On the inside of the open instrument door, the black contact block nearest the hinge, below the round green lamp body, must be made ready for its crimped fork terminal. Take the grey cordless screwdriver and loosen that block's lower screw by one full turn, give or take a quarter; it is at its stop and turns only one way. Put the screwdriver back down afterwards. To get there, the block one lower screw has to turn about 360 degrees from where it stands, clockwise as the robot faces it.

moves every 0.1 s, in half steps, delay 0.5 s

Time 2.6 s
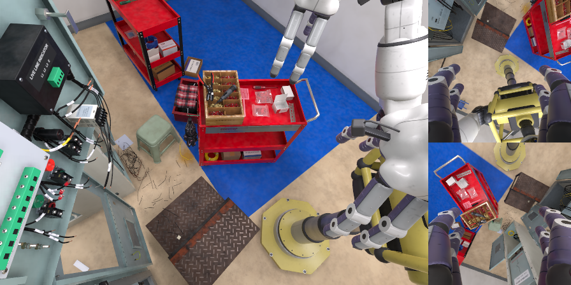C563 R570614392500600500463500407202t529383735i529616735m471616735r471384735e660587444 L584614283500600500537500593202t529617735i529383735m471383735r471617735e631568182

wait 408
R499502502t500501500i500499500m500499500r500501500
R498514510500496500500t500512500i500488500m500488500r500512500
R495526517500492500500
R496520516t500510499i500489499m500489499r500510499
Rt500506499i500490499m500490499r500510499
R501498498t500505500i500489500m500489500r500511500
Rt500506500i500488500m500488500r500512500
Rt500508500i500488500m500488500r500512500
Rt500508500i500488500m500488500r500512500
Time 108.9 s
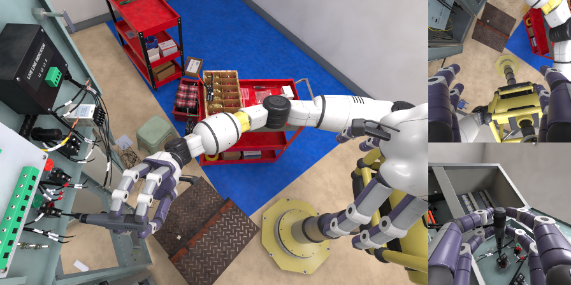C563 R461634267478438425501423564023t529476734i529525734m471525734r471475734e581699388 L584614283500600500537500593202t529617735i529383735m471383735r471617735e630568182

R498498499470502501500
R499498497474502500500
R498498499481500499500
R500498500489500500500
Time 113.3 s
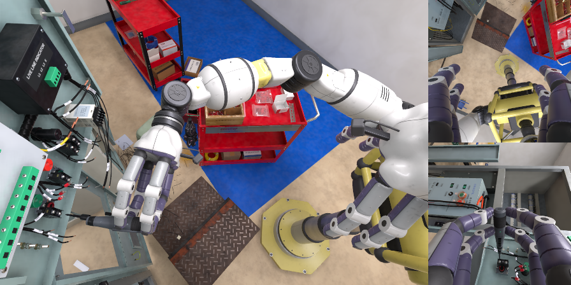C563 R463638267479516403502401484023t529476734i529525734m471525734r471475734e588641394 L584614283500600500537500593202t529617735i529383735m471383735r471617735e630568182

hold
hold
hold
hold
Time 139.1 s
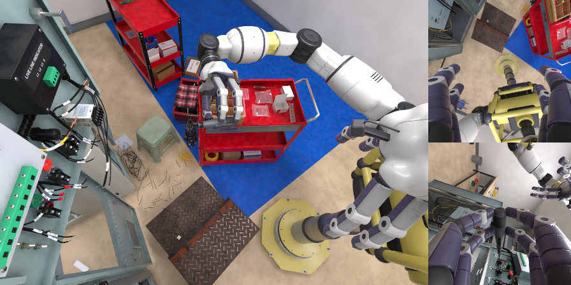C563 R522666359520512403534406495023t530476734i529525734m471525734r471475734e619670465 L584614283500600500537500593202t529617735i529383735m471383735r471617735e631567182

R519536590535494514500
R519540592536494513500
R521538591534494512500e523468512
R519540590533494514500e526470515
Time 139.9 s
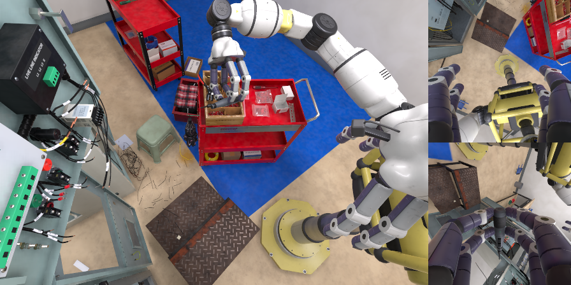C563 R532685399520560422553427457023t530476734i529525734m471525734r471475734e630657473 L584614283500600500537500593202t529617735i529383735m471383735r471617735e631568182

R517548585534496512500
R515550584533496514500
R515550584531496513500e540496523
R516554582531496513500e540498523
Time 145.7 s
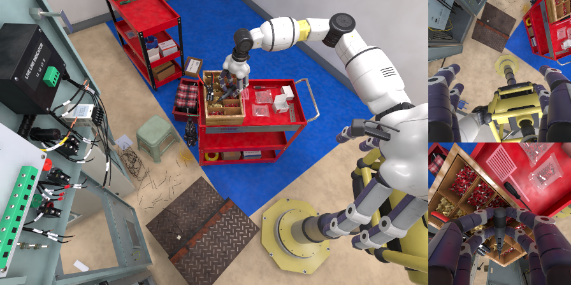C563 R547765480497600496575500433023t530476734i529525734m471525734r471475734e666668494 L584614284500600500537500593202t529617735i529383735m471383735r471617735e631568182

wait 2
R500498500500500500500t500514495i500479492m500479492r500522492
Rt500503499i500495499m500495499r500505499
Rt500499500i500501500m500501500r500499500
Rt500497500i500503500m500503500r500497500
R500500500t500494500i500506500m500506500r500494500
Rt500487500i500513500m500513500r500487500
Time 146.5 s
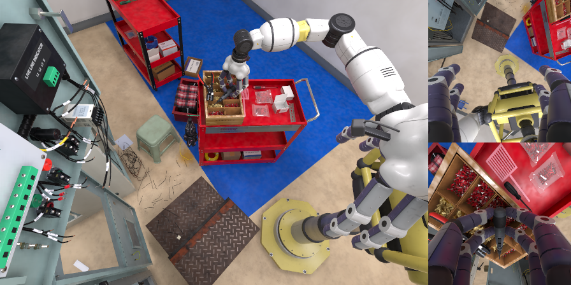C563 R546766480497600496575500433023t530476734i529525734m471525734r471475734e666669494 L584614283500600500537500593202t529617735i529383735m471383735r471617735e631568182

Rt500489500i500511500m500511500r500489500
Rt500494500i500506500m500506500r500494500
hold
hold
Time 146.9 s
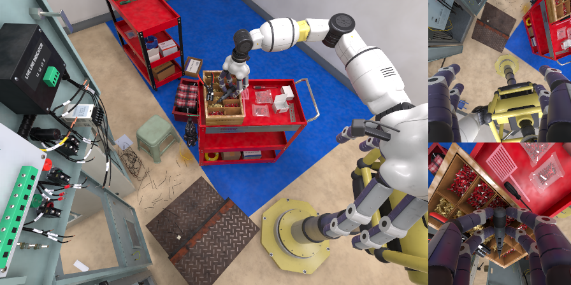C563 R546766480497600496575500433030t530473734i529528734m471528735r471472734e666669494 L584614283500600500537500593202t529617735i529383735m471383735r471617735e631568182

R500498500
R500488500
R500476500
R501460498
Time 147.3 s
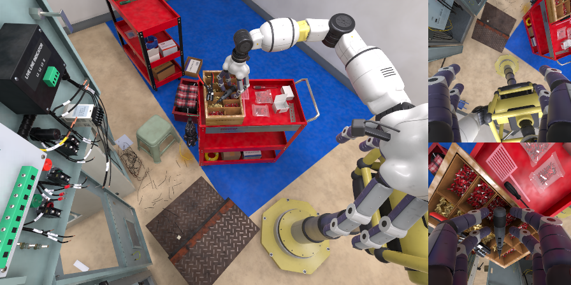C563 R546766480496600496575500433052t530461734i529539734m471539735r471461735e666669494 L584614283500600500537500593202t529617735i529383735m471383735r471617735e631568182

R503448499t500491500i500509500m500509500r500491500
R506432502t500479500i500521500m500521500r500479500e507474499
R512424507t500473500i500527500m500527500r500473500
R526420511
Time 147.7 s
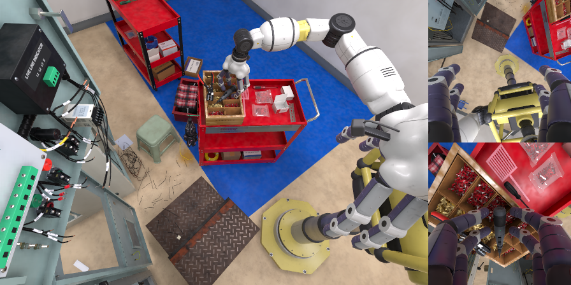C563 R546764480496600496575500433052t530461734i529539734m471539735r471461735e666669494 L584614284500600500537500593202t529617735i529383735m471383735r471617735e631568182

R537426515
R542428519
R544430520
R539440516
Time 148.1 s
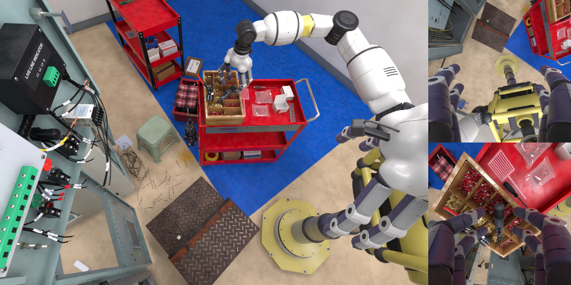C563 R547751480496600496575500433081t530446734i529553735m471553735r471447735e668665495 L584614284500600500537500593202t529617735i529383735m471383735r471617735e631568182

R531452513
R524464510
R517476507
hold
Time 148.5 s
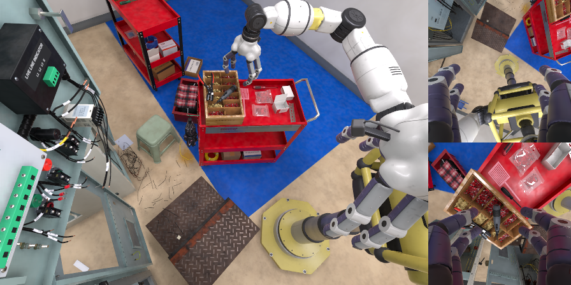C563 R555734483495600496574501433109t530432734i529567734m471567735r471433735e675663496 L584614284500600500537500593202t529617735i529383735m471383735r471617735e631568182

R501498503
hold
hold
hold
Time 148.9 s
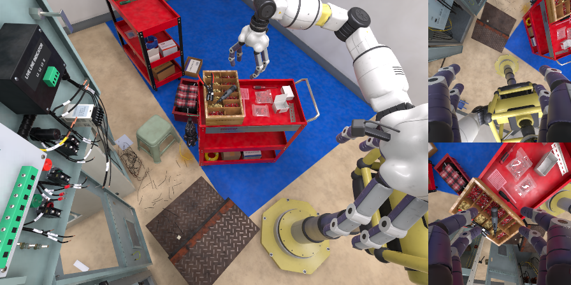C563 R562724486495600496575501433109t530432734i529567734m471567735r471433735e681662498 L584614283500600500537500593202t529617735i529383735m471383735r471617735e631568182

hold
hold
hold
hold
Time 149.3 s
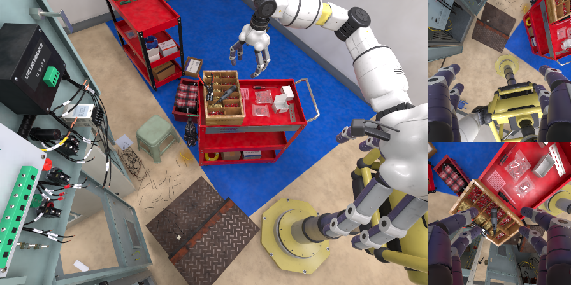C563 R563723486496600495575500433109t530432734i529567734m471567735r471433735e681662498 L584614283500600500537500593202t529617735i529383735m471383735r471617735e631568182

hold
hold
hold
hold
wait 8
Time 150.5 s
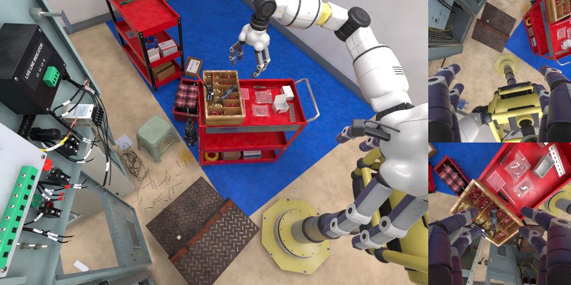C563 R563723486496600496575500433109t530432734i529567734m471567735r471433735e681662498 L584614283500600500537500593202t529617735i529383735m471383735r471617735e631568182

hold
hold
hold
hold
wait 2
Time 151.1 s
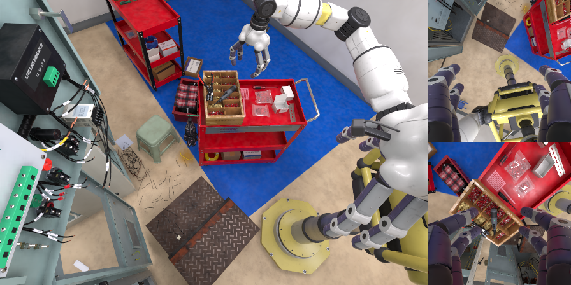C563 R563723486496600496575500433109t530432734i529567734m471567735r471433735e681662498 L584614283500600500537500593202t529617735i529383735m471383735r471617735e631568182

hold
hold
hold
hold
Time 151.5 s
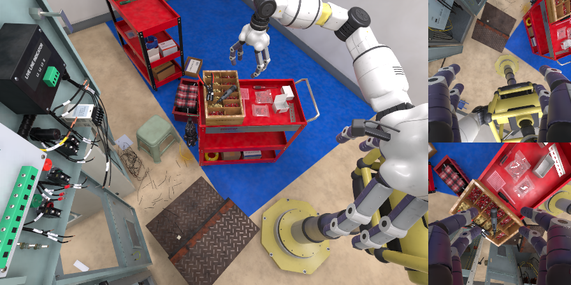C563 R563723486496600496575500433109t530432734i529567734m471567735r471433735e681662498 L584614283500600500537500593202t529617735i529383735m471383735r471617735e631568182

hold
hold
hold
hold
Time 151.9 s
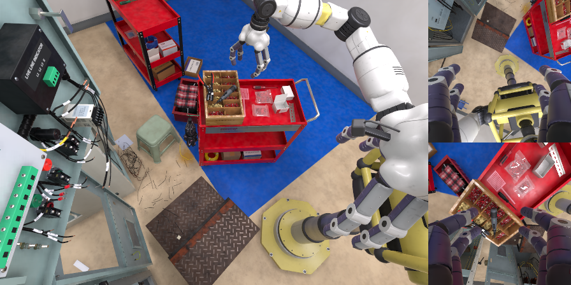C563 R563723486496600496575500433109t530432734i529567734m471567735r471433735e681662498 L584614283500600500537500593202t529617735i529383735m471383735r471617735e631568182

done
